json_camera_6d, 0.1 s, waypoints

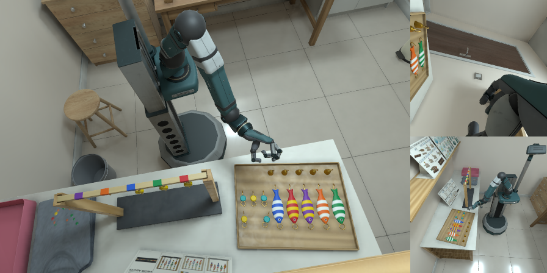R 234 101 869, 13 99 -4, 88 -14 -45, 23, tips 17 21 106, 17 73 108, 6 44 74. Base. Camera 1908, -10 -40 -91
{"arm": {"position": [0.234, 0.101, 0.869], "rotation": [0.448, -0.023, 0.894, 0.884, -0.137, -0.447], "gripper": 0.023, "thumb": [0.017, 0.021, 0.106], "index": [0.017, 0.073, 0.108], "middle": [0.006, 0.044, 0.074]}, "base": [0.000, 0.000, 0.000]}

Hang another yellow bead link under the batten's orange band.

{"arm": {"position": [0.231, 0.165, 0.917], "rotation": [0.433, -0.300, 0.850, 0.900, 0.093, -0.426], "gripper": 0.023, "thumb": [0.016, 0.020, 0.106], "index": [0.017, 0.073, 0.108], "middle": [0.006, 0.044, 0.074]}, "base": [0.000, 0.000, 0.000]}
